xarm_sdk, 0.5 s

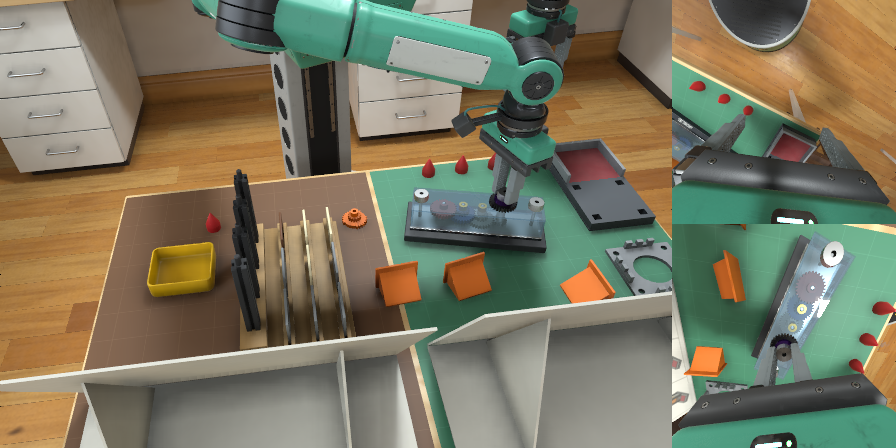R 643 22 92, 0 0 -100, -100 0 0, 21. L 451 218 153, 0 0 -100, 0 100 0, 110. Camera 1158 -494 673, -67 29 -68, 43 90 -5
right.set_servo_cartesian([642.9, 22.0, 92.2, 180.0, -0.1, -90.3])
right.set_gripper_position(164)
left.set_servo_cartesian([451.2, 218.2, 152.8, -179.9, -0.2, -179.9])
left.set_gripper_position(850)

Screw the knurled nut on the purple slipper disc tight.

right.set_servo_cartesian([642.0, 22.1, 92.5, 179.8, -0.1, -35.5])
right.set_gripper_position(372)
left.set_servo_cartesian([451.0, 218.2, 152.9, -180.0, -0.1, -179.9])
